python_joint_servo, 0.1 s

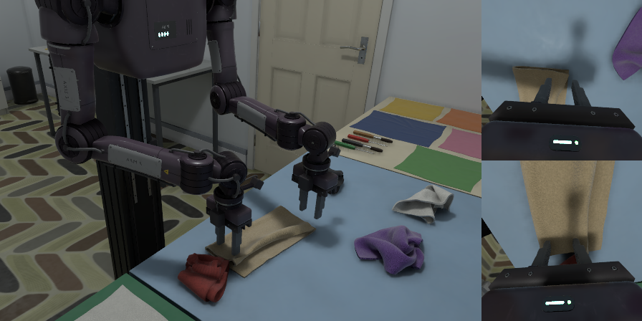R joints -5 5 -19 93 -42 -86 -20, 371 -85 810, 0 -1 -100, 99 -15 0, 44. L joints 8 -2 -17 84 21 -92 75, 479 131 846, 0 0 -100, 98 -19 0, 40. Torso joints 860. Base. Camera 852 -688 1425, -53 72 -45, 80 60 2
right.servo_j([-0.082, 0.085, -0.339, 1.625, -0.725, -1.501, -0.353])
right.gripper.move(0.044)
left.servo_j([0.132, -0.032, -0.299, 1.462, 0.375, -1.598, 1.300])
left.gripper.move(0.040)
torso.move(0.860)
base.move(0.000, 0.000, 0.000)

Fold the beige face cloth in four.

right.servo_j([-0.066, 0.111, -0.371, 1.586, -0.704, -1.455, -0.342])
left.servo_j([0.131, -0.031, -0.299, 1.463, 0.375, -1.598, 1.300])
